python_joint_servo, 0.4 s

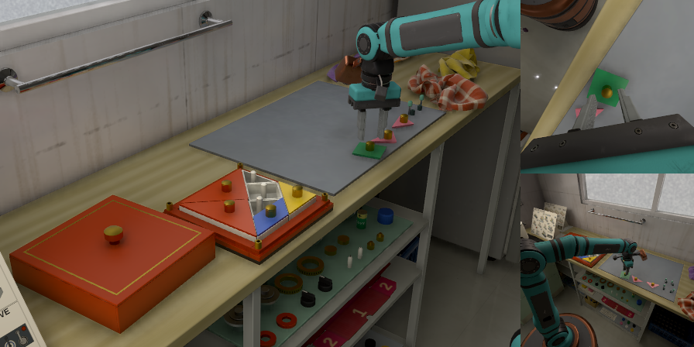R joints 25 1 109 0 70 18, 593 -247 861, 0 1 -100, 68 73 1, 38. Base. Camera -25 1103 1507, 51 -73 -46, -82 -57 1
arm.servo_j([0.437, 0.015, 1.909, 0.007, 1.214, 0.313])
arm.gripper.move(0.038)
base.move(0.000, 0.000, 0.000)

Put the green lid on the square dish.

arm.servo_j([0.437, 0.019, 1.919, 0.006, 1.200, 0.314])
